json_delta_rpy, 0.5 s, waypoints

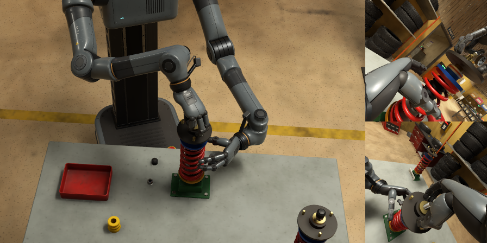R 659 41 353, -1 0 -100, 95 31 -1, 52, tips 17 13 124, 27 80 124, 6 81 124, -13 40 66. L 673 68 221, -27 -96 -1, -96 27 -10, 96, tips 17 13 122, 29 -106 123, 6 -107 125, -13 -41 67. Base. Camera 1735 -347 1725, -61 20 -77, 27 96 3

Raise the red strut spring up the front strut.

{"right": {"position": {"x": -0.6, "y": 0.4, "z": -10.1}, "rotation": {"roll": -0.2, "pitch": -0.4, "yaw": -0.5}, "grip": 0.42, "thumb": {"thumb_x": 0.0, "thumb_y": 8.1, "thumb_z": 0.0}, "index": {"index_x": -0.7, "index_y": -2.6, "index_z": 0.0}, "middle": {"middle_x": 0.0, "middle_y": -2.4, "middle_z": -0.1}, "ring": {"ring_x": -0.1, "ring_y": 0.0, "ring_z": 0.1}}, "left": {"position": {"x": 0.0, "y": 0.3, "z": 0.0}, "rotation": {"roll": 0.1, "pitch": 0.0, "yaw": 0.0}, "thumb": {"thumb_x": 0.0, "thumb_y": -0.3, "thumb_z": 0.1}, "ring": {"ring_x": 0.0, "ring_y": 0.5, "ring_z": 0.4}}, "base": {"forward": 0.1, "left": 0.0, "turn_left": 0.0}}
